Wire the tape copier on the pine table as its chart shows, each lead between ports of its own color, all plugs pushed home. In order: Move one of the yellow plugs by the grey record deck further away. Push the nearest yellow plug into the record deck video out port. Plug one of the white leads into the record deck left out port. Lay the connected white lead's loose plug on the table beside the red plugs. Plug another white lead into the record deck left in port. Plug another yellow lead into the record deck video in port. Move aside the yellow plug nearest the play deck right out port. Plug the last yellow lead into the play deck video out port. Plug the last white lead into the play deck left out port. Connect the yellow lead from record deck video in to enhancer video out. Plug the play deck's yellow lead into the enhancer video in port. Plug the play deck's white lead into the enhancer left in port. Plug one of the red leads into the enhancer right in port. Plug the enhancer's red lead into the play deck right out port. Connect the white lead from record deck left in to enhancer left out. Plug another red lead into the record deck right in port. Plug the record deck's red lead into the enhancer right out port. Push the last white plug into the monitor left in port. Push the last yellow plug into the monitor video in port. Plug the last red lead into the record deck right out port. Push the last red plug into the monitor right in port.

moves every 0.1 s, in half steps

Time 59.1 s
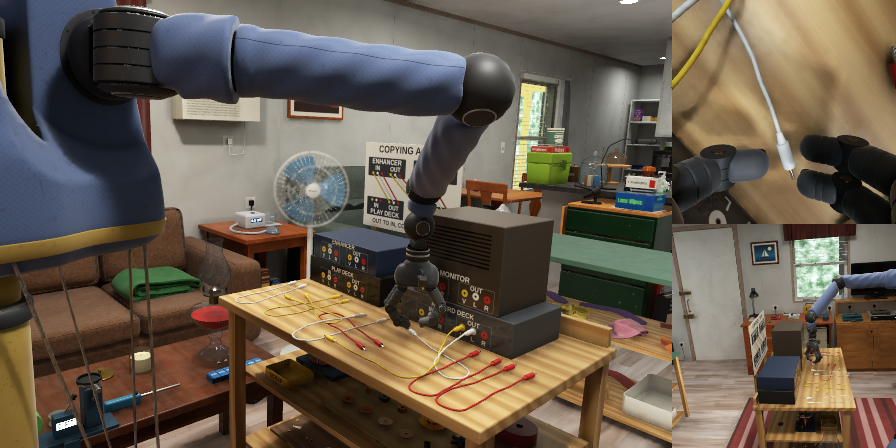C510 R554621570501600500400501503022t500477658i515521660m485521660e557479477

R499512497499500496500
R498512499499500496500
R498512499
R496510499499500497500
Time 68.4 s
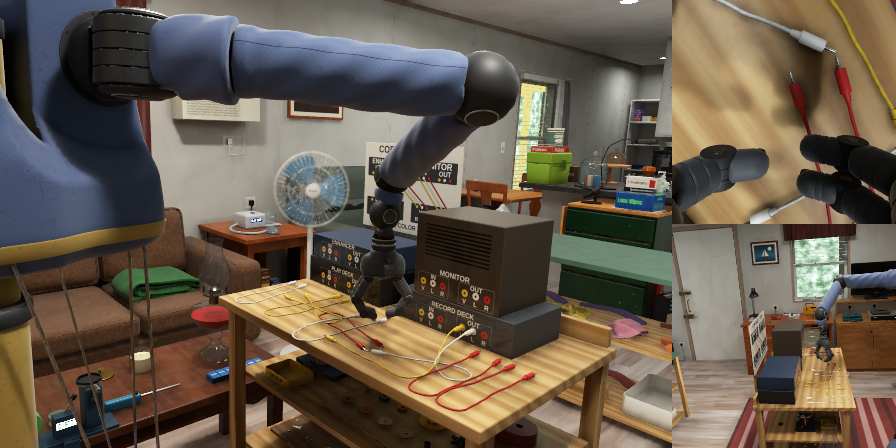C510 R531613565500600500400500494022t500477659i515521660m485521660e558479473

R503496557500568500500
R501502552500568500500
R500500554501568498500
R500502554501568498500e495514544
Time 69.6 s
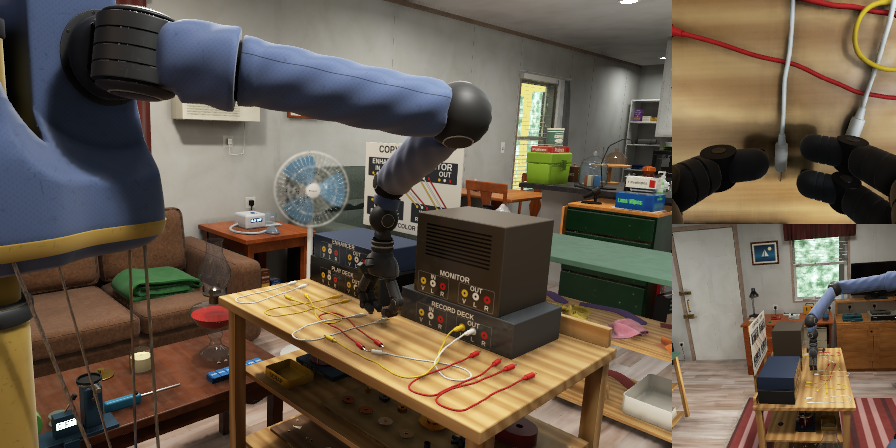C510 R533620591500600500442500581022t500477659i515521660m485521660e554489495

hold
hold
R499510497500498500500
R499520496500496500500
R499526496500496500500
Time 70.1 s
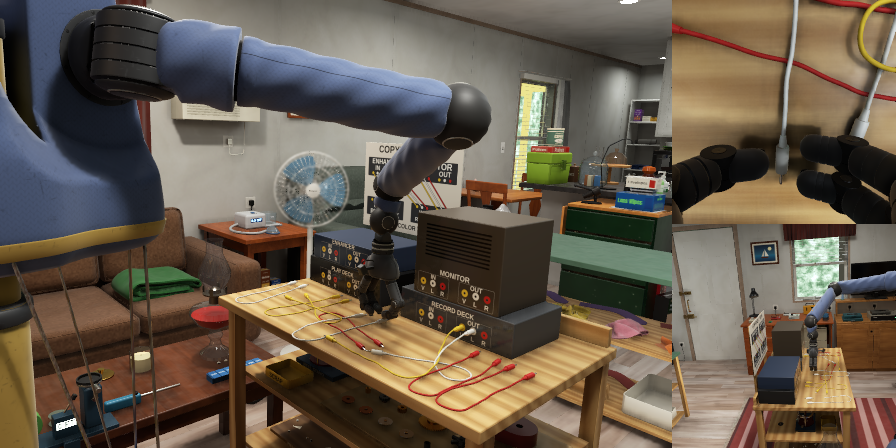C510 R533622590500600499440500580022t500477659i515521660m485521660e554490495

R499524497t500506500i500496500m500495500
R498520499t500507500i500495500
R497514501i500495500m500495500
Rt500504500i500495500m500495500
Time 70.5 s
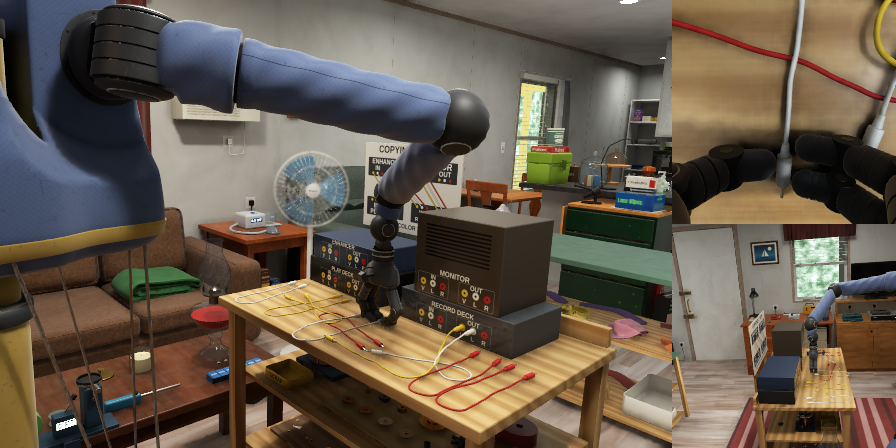C510 R533626590500600499440500580013t500482659i515518660m485517660e554492496

Rt500503500i500495500m500495500
Rt500503500i500495500m500495500
Rt500499500i500495500m500500499
Rt500501499i500499499m500498499
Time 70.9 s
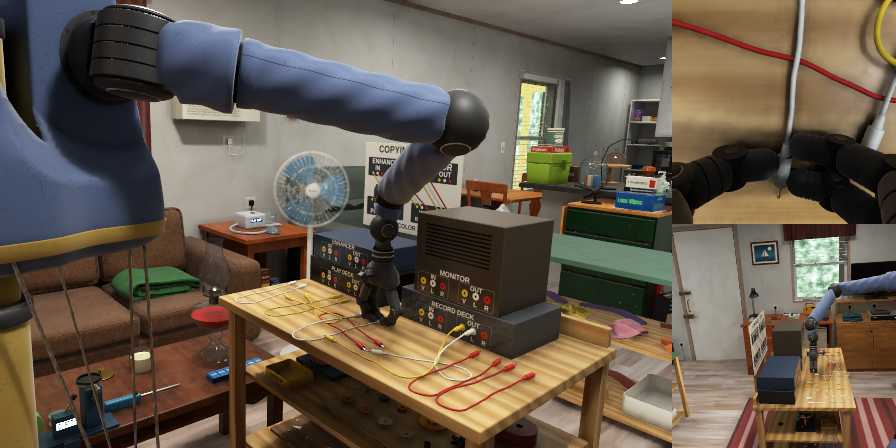C510 R533627590500600500440500580006t500485660i515513661m485513661e554492496

Rt500504497i500498498m500496498
Ri500498498
hold
hold
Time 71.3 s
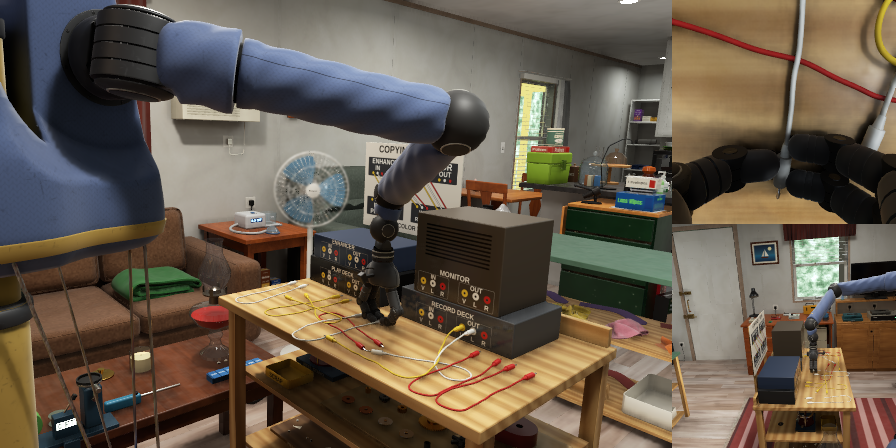C510 R533627590500600500440500580005t500485658i515512660m485512660e554492496

hold
hold
hold
R498486499t500505497i500496498m500495498
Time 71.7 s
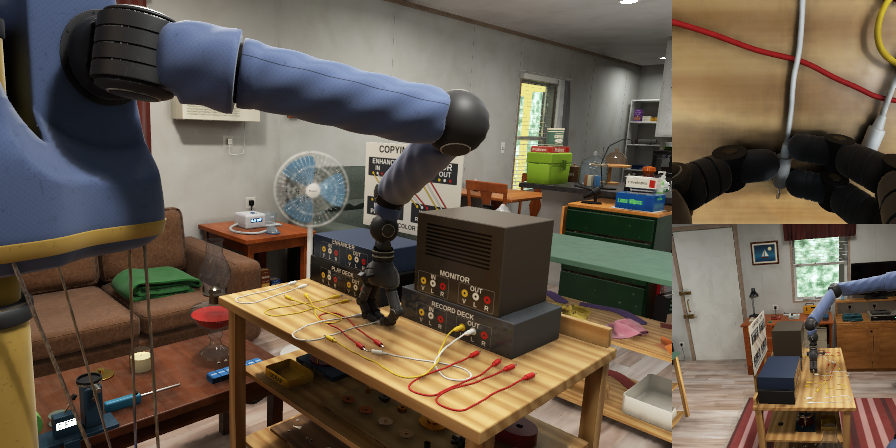C510 R533627590500600500440500580005t500485658i515512660m485512660e554492496

R499470497t500508496i500494497m500493497
R504452495
R514440488501498498500e509462471
R537448469503494497500i500494497e512460455
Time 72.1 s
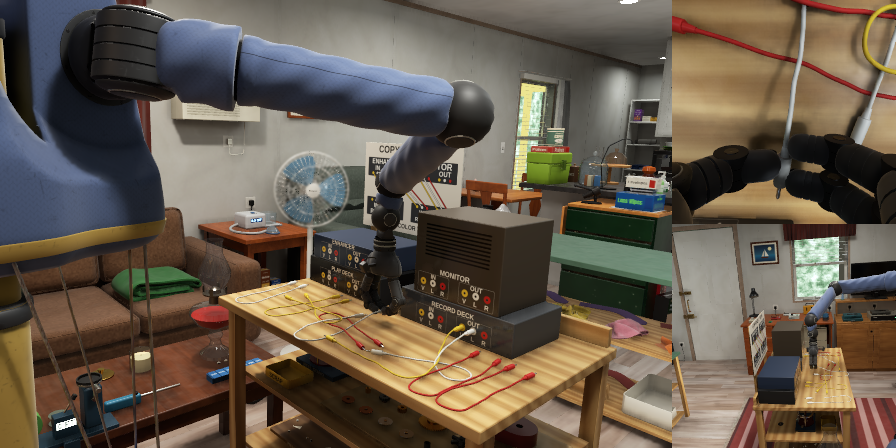C510 R535617589501600500439500579004t500486658i515512660m485512660e555487492

R558466455503490497500
R570488444504488495500
R575500448504488495500
R562522463504492495500
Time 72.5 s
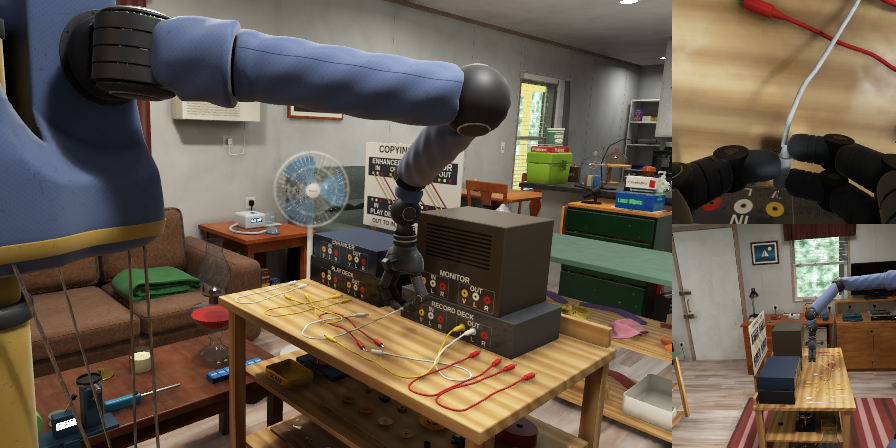C510 R550613579504600503433500574004t500486658i515512660m485512660e557483478

R549534484501496496500e500506481
R534532500e499506504
R522522511501498498500e498508512
R508512507e500504508
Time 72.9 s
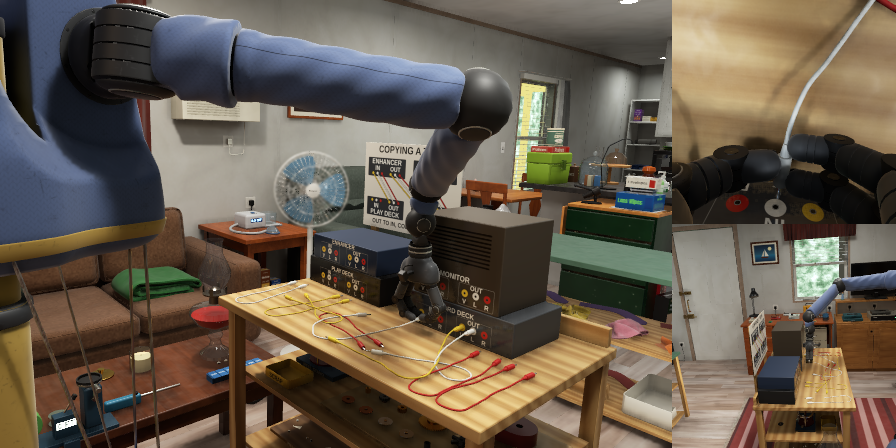C510 R558620578505600504431500572004t500486658i515512660m485512660e557485477

R501502503
hold
hold
hold
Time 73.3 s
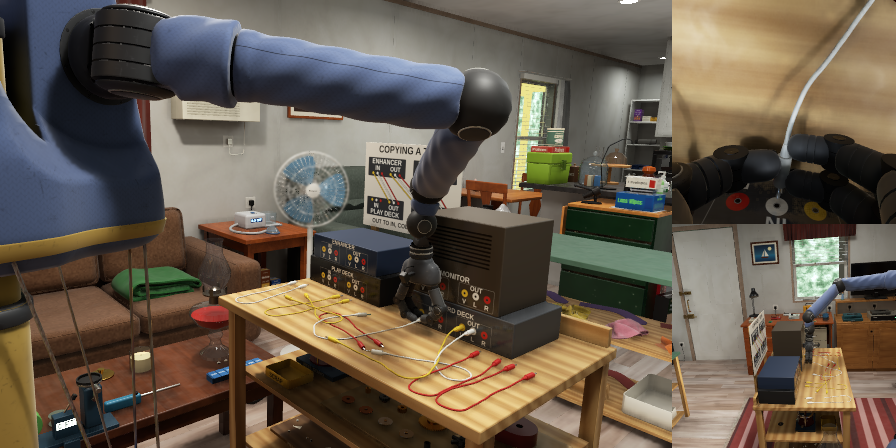C510 R559620578505600504431500572004t500486658i515512660m485512660e557485477

R499498502
hold
R503498503
R505498506
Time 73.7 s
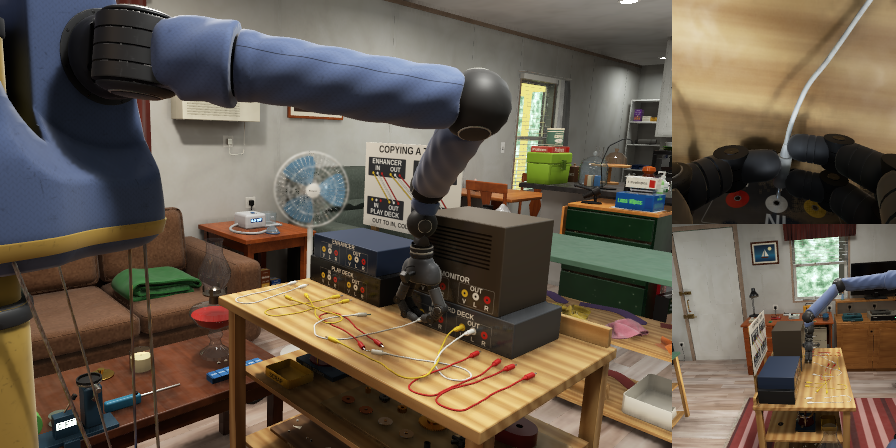C510 R559620578505600504431500572004t500486658i515512660m485512660e557485478

R506498506
R505496506501500496500
R505496504
R505496506
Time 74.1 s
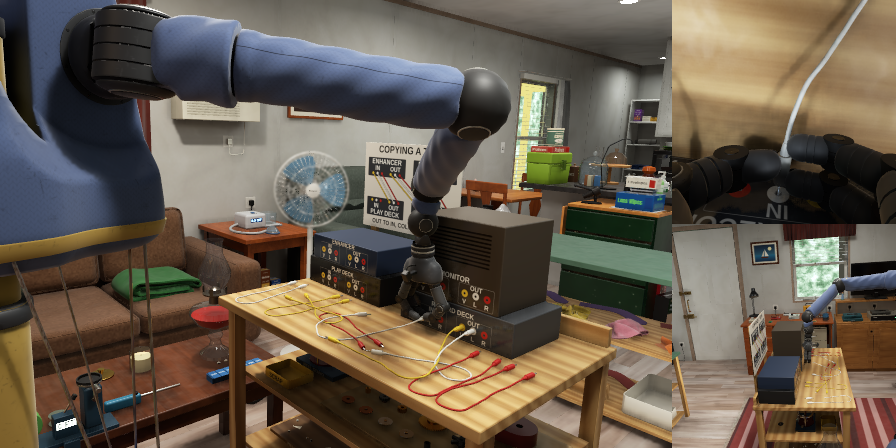C510 R561619579506600505431501572003t500486658i515511660m485512660e557485478

R506496506503500499500
R505498506
hold
hold
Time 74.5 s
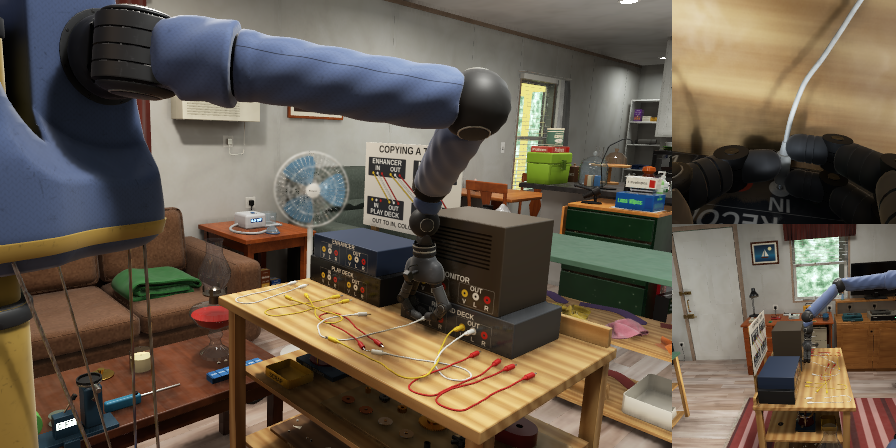C510 R562619580507600506431501572003t500486659i515511659m485512660e557485478

R497498501t500508496i500495498m500493497
R494498498t500505497i500497499m500496498
R491502495501504498500t500500499i500502500m500501499
R488508492503504497500t500496500i500506501m500505500
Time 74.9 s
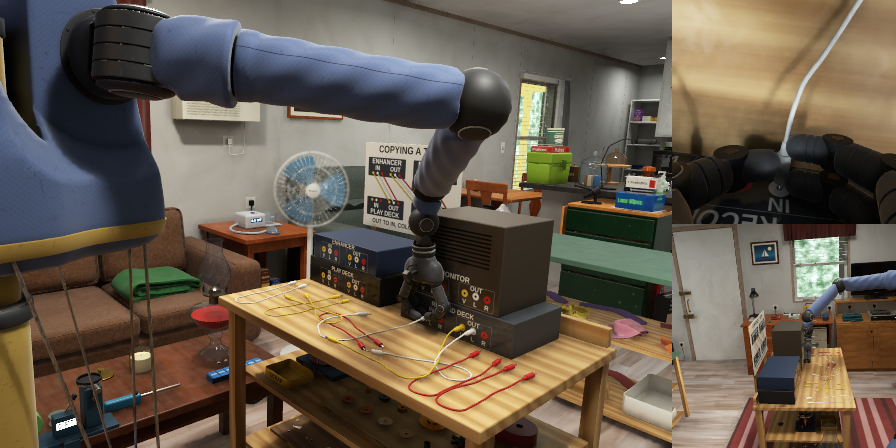C510 R561619580507600506432501573003t500486659i515511660m485512660e557485477

R486510491503504497500i500506501m500505500
R488510492503504497500t500496500m500505500
Ri500502500
R496502499501502498500m500501500
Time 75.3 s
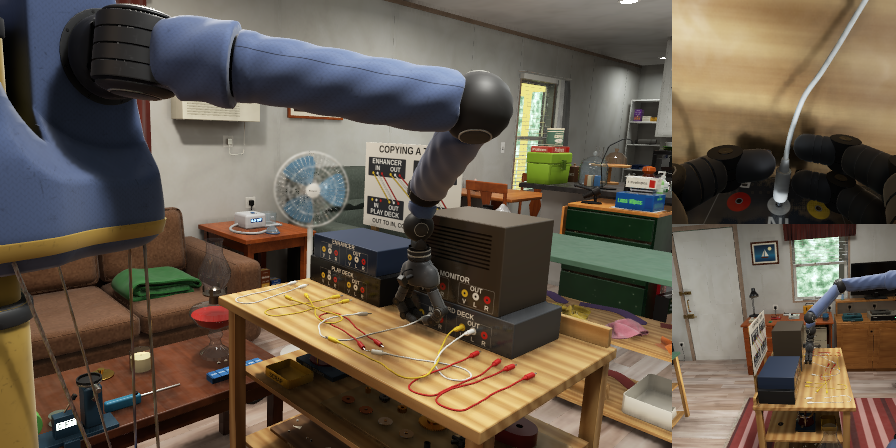C510 R560621578509599507434501575013t500482659i515517660m485517660e557486475

Rm500499500
Rt500506500i500495500m500495500
Rt500505500
Rt500504500i500495500m500495500
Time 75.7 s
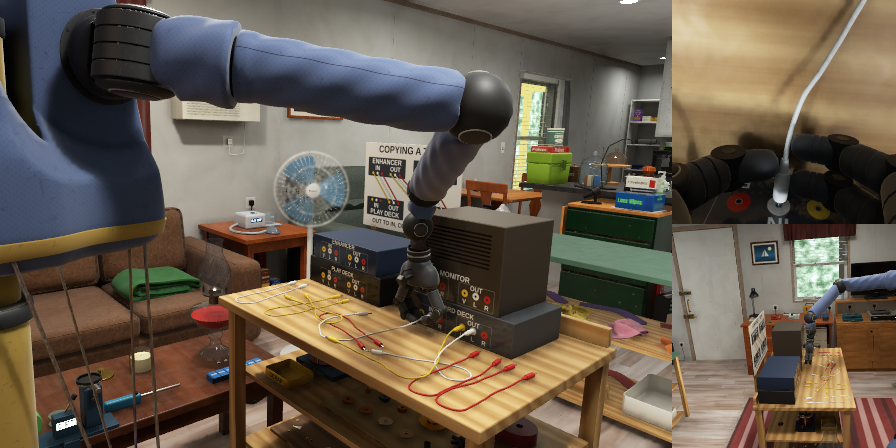C510 R560621578510599507434501575007t500485658i515514660m485515660e557486475

Rt500498500i500495500m500500499
Ri500494500
Rt500499500i500494500
Ri500494499
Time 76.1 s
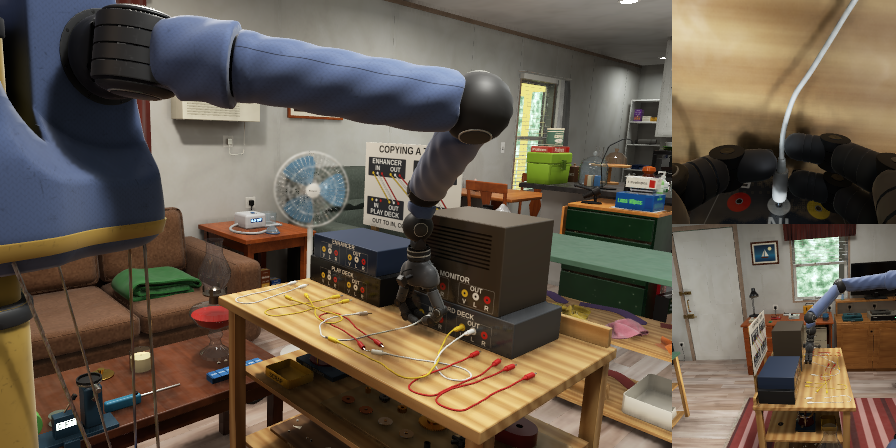C510 R560621578510599508434501575007t500483659i515509661m485515659e557486475

Ri500497499m500501501
Rt500506497i500496497m500496499
Rt500511494i500492494m500492496
Rt500514492i500489493m500490495
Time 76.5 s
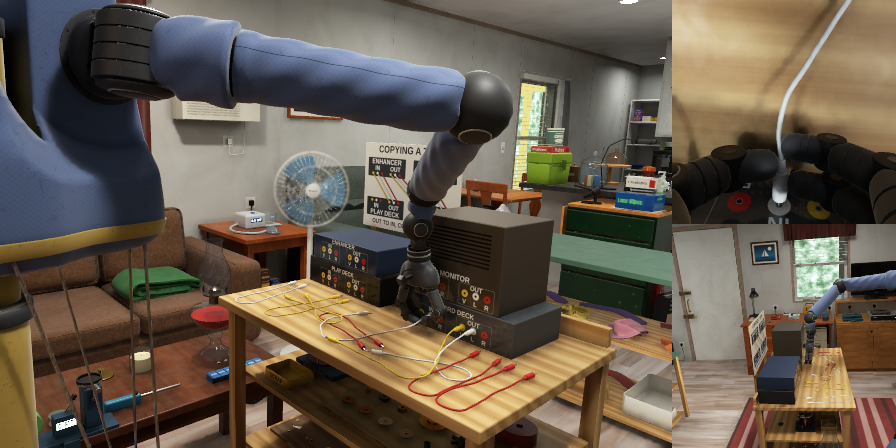C510 R560621578510599508434501575002t500485658i515506660m485513659e557486475

Rm500491495
hold
hold
Rm500490496
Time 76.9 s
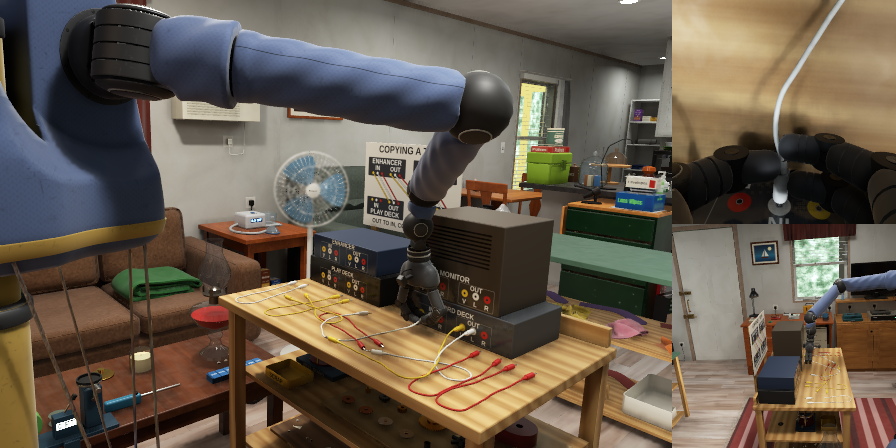C510 R560621578510599508434501575000t500486657i515505659m485513659e557486475

R499500502t500512494
R503498505
R508496509i500490495
R513496512t500512493m500490495
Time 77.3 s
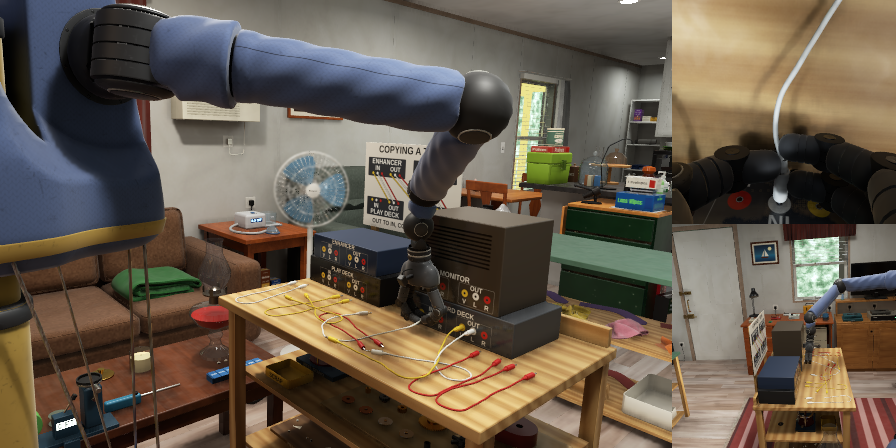C510 R560621579510599507434501575000t500487658i515505659m485513660e557486476

R514496515
R514496515
hold
hold
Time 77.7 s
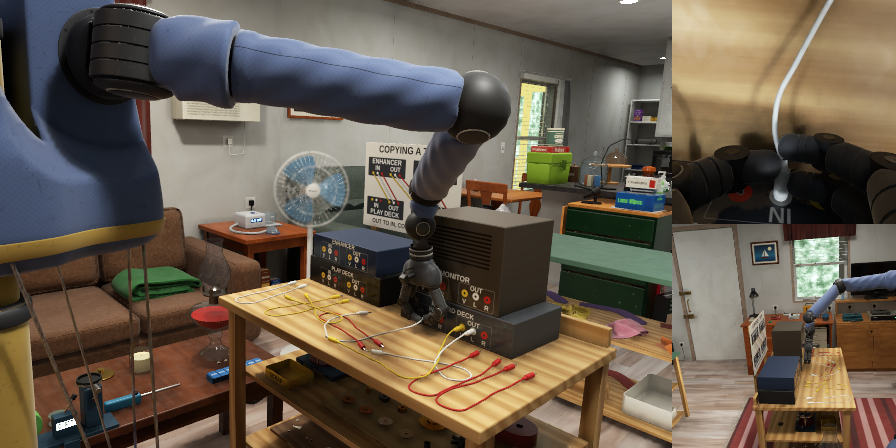C510 R561621580510599507434501575000t500487658i515505659m485513660e557487477

hold
hold
hold
hold
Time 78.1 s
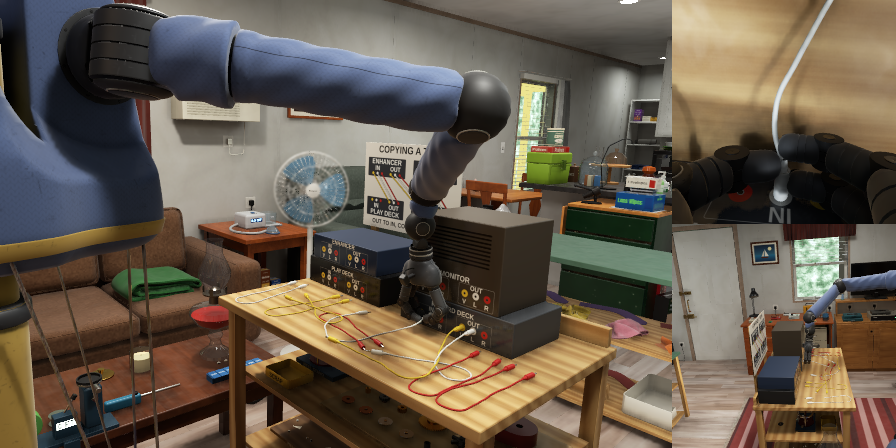C510 R561621580510599507434501575000t500487658i515505659m485513660e557487477

hold
hold
hold
hold
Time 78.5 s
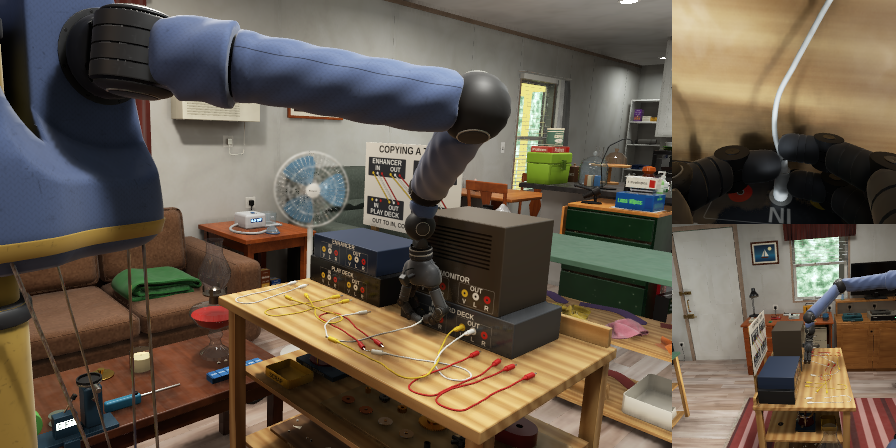C510 R561621580510599507434501575000t500487658i515505659m485513660e557487477

hold
hold
hold
R501498504
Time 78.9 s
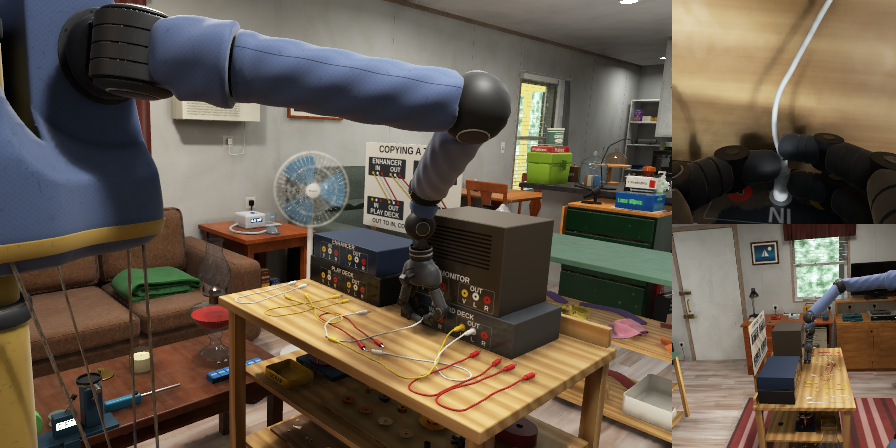C510 R561621580510599507434501575000t500487658i515505659m485513660e557487477

R496498499
R494498498t500507496i500497497m500494497
Rt500498499i500508499m500502499
Rt500491502i500515501m500508501
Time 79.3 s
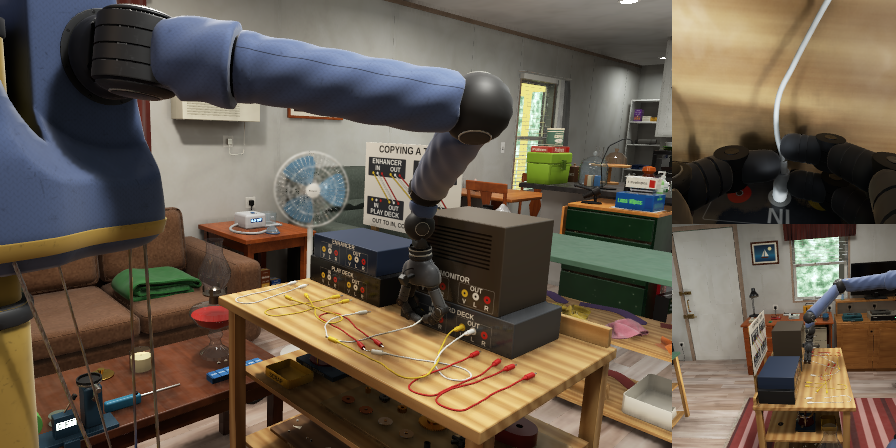C510 R561621580510599508434501575001t500486658i515506659m485513660e557486476

Rt500490502i500515501m500509501
Rt500492501i500511501m500507501
Rt500497500i500504500m500503500
hold
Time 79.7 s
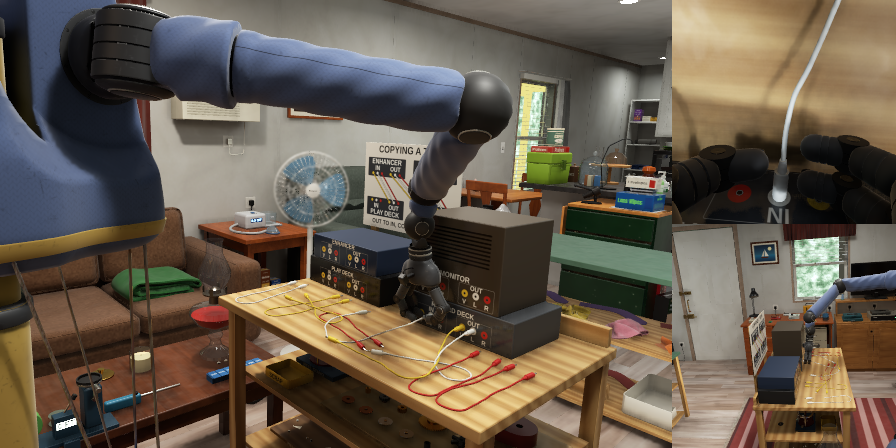C510 R561620579510599508434501575023t500476659i515522660m485522660e557486476

Rt500501500
R496500499
R495496496
R486482491
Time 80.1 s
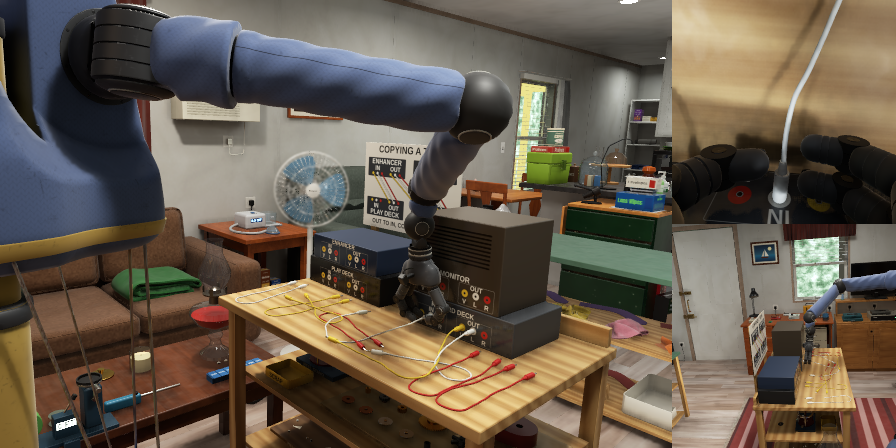C510 R561620579510599507434501575023t500477659i515522660m485522660e557486475

R471466493500498500500
R445458510500492500500e502476507
R424460531497484501500e501478530
R411474550497472501500e499484552
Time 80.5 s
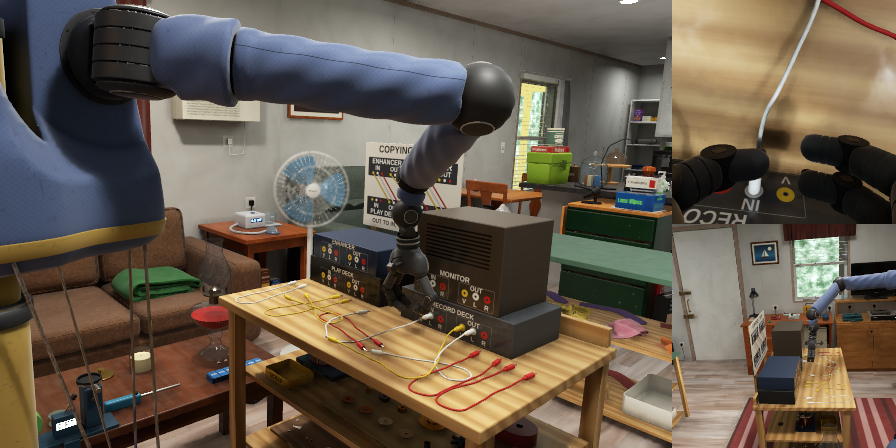C510 R550612581509599508430501571022t500477659i515522660m485522660e557482477

R408488560497462503500
R406496559495454503500
R408498560495452503500
R406500561497450503500e488494580
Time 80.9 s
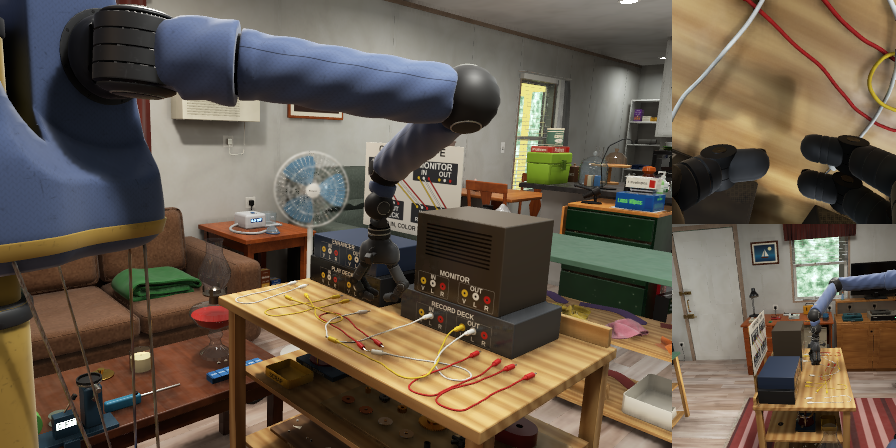C510 R531610594505600508411501545022t500477659i515522660m485522660e556482492

R406500561497450503500
R408498562496448501500
R406500561496448501500
R406502559496450501500e469498593
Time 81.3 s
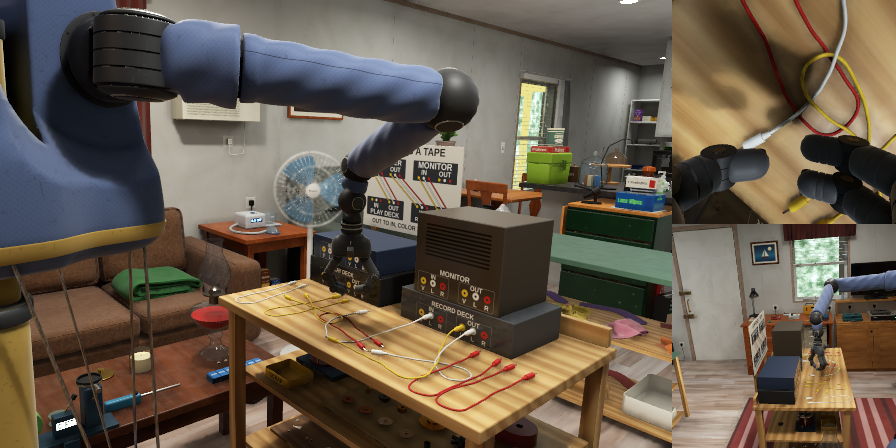C510 R511610607501600506400501508022t500477659i515522660m485522660e551482512

R406502559496450501500e467490592
R406500561496450501500
R406502561496450499500
R408500562498450499500
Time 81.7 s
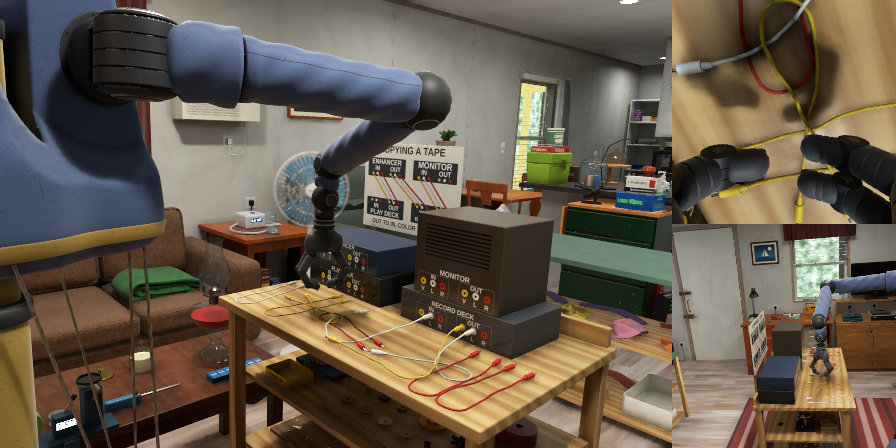C510 R491611620500600503404500471022t500477659i515522660m485522660e543481533

R408508560496452499500e445494596
R416526556496460499500e443506589
R424542550499468497500e444518579
R444546533501478498500
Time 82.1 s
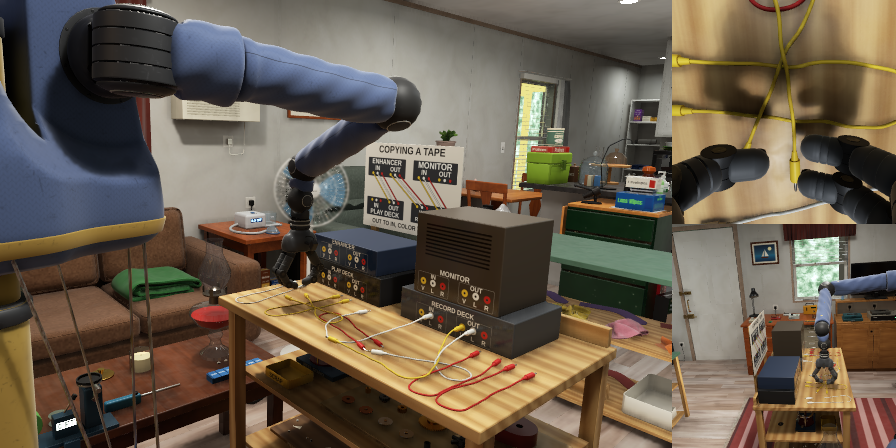C510 R475614631500600500416500445022t500477659i515522660m485522660e530483553

R464532522500488500500
R484516510500494500500
hold
hold
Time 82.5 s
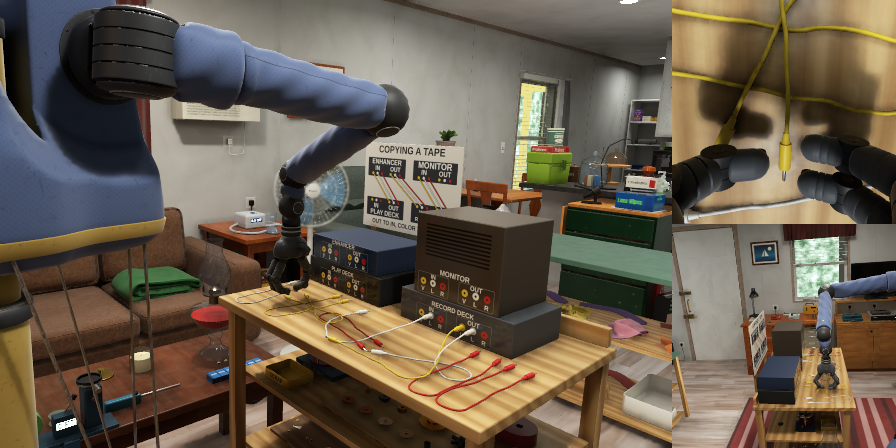C510 R468620635500600500422500438022t500477659i515522660m485522660e526486557

hold
R496512499
R496522499
R496528499502498501500
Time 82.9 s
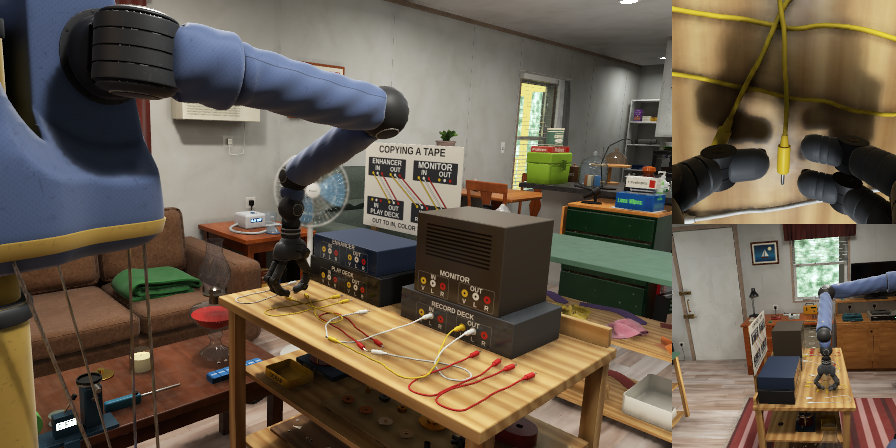C510 R468622635500600500422500438022t500477659i515522660m485522660e526487558

R496526499t500504500i500496500m500496500
R497520497501498498500t500505500i500495500m500495500
R498514499i500495500m500495500
Rt500503500i500495500m500495500
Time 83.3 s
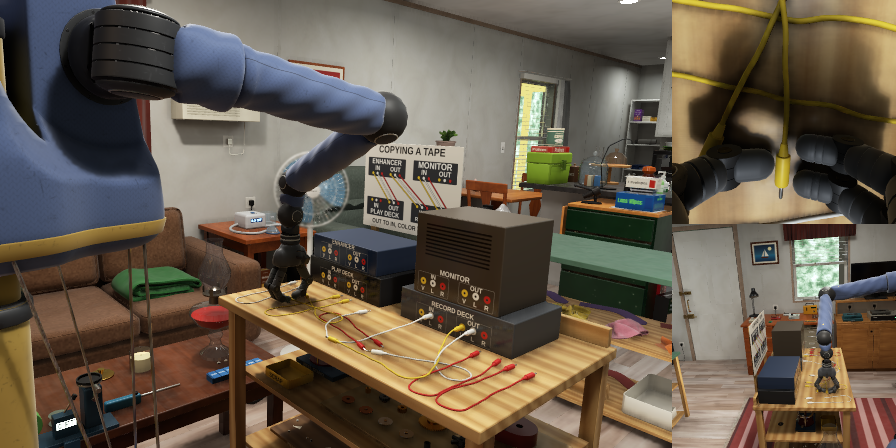C510 R468627635500600500423501437014t500481659i515518660m485518660e525490558

Rt500503500i500495500m500495500
Rt500503500i500495500m500495500
Rt500504500i500495500m500495500
Rt500499500i500495500m500499500
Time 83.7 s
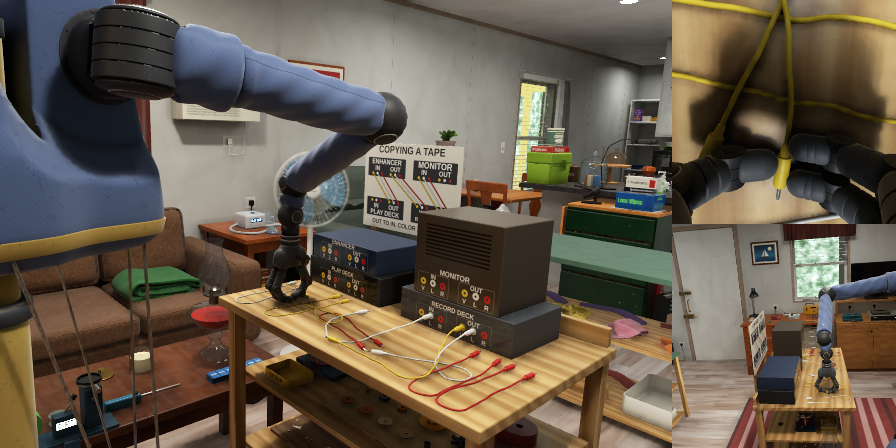C510 R468627635500600501422501437007t500484659i515513660m485513660e525490558

Rt500501499i500499499m500499499
Rt500503497i500498498m500497498
Rt500504498
Ri500498499
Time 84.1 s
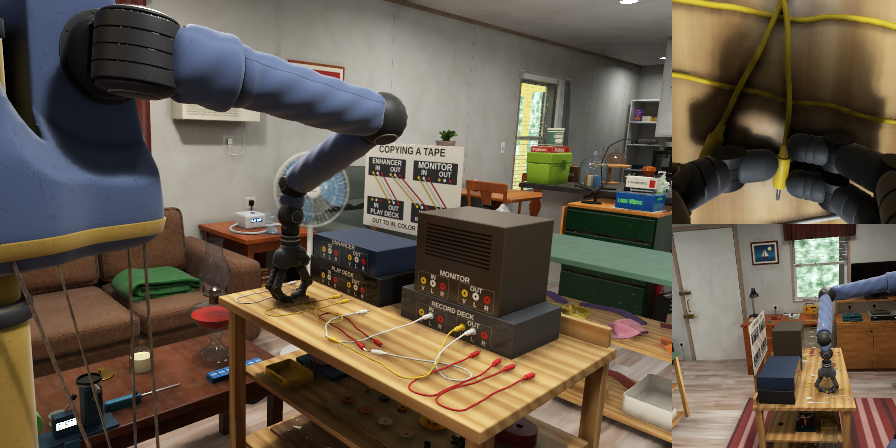C510 R468627635500600500422501437005t500484658i515511660m485512660e525490558

Rm500497499
R498498499t500504498i500497499m500496499
R499484497500502500500t500506497i500495498m500494498
R504466495t500508496i500494497m500493497
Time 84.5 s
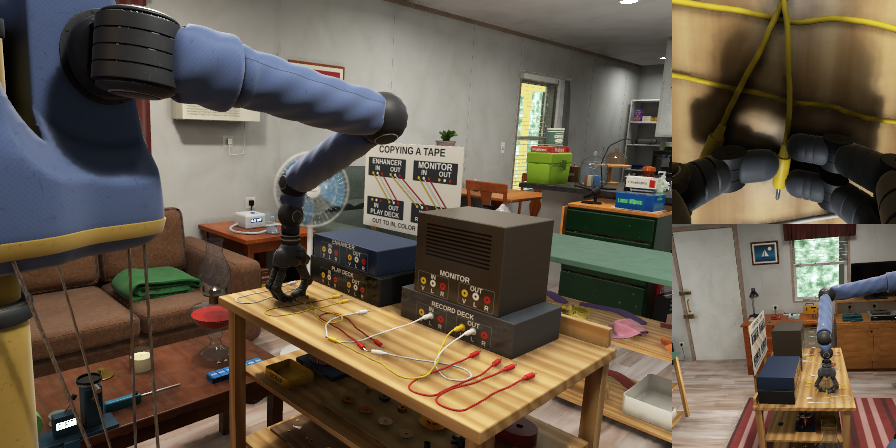C510 R468625634500600500422501437004t500485658i515511660m485512660e526489557

R522448484501506498500i500494497
R540438471503512497500e538452457
R562444456504522495500i500494497e548454439
R575458446504532493500e552464428
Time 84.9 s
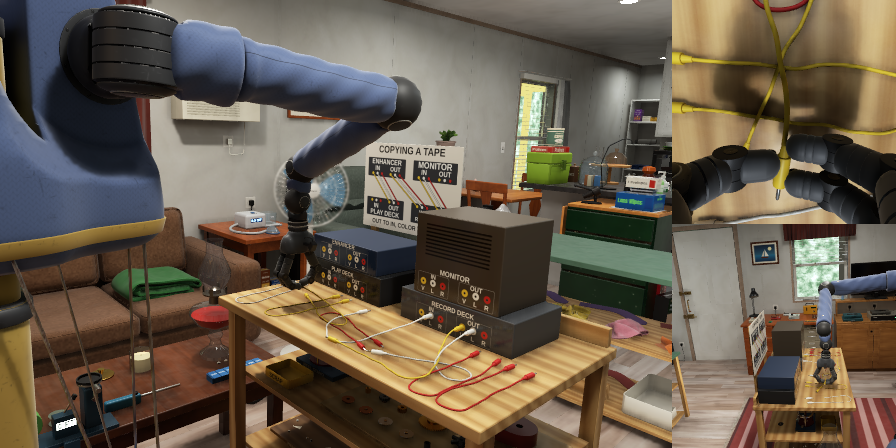C510 R477613629503600503417504445003t500485658i515511660m485512660e533481548

R583480440505544491500e548482425
R586494439506552487500e540494431
R586500439505556485500e533494439
R586502439503556484500e526494449
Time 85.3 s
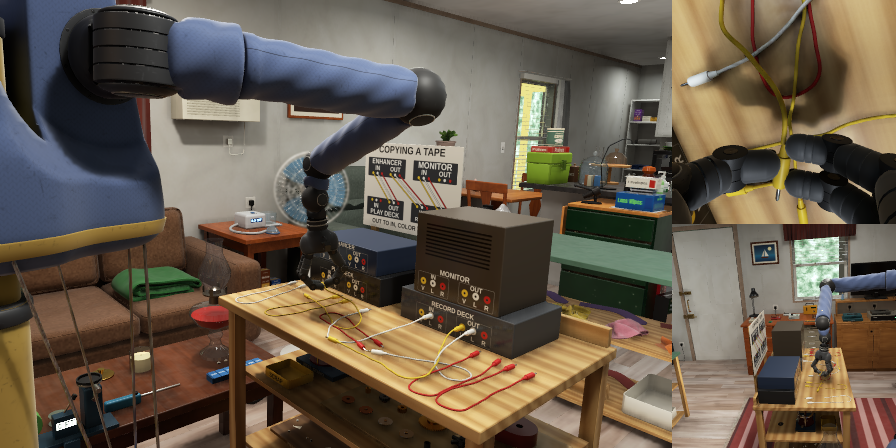C510 R494611617511599505404512473003t500485658i515510660m485512660e543479533

R585500441501554484500t500504498i500497499m500496498
R588500439499554483500t500503499i500498499m500497499e516478469
R588500439499556483500e509458484
R587500441497556482500e505470489
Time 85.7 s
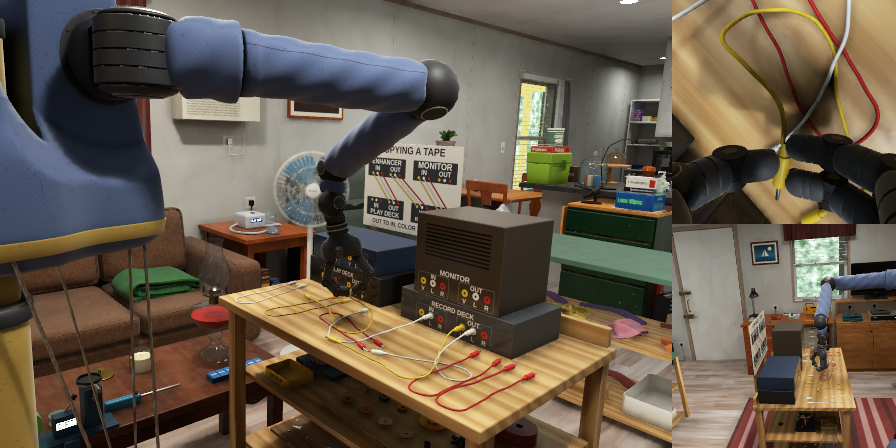C510 R516611602524597498405524519004t500485659i515511660m485512661e546474526

R587500443495556482500e503474497
R587502441493554483500i500497499m500496498e498470506
R589504442492552485500t500504498e502484501
R589510444491550487500m500496498e504500493
